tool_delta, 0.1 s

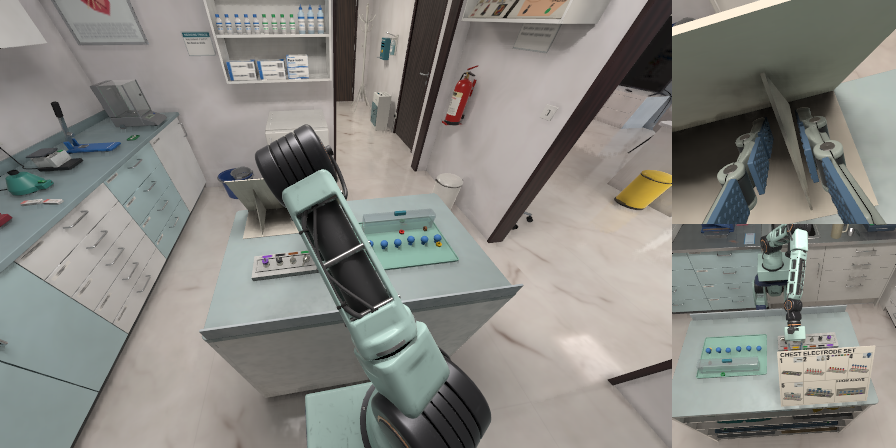R -81 562 772, -11 61 78, 99 -1 14, 26. Base. Camera 1572, 0 68 73, 100 0 0

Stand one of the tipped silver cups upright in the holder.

R499499463500500500500 B500500500
